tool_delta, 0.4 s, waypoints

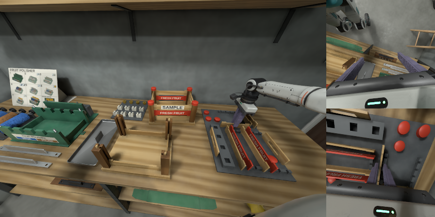R 444 480 483, 0 100 0, 13 0 99, 19. L -464 228 77, 0 100 0, -94 0 -34, 128. Base. Camera 526, 0 60 80, 100 0 0

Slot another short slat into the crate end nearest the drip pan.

R500501500500500500481 L500500500
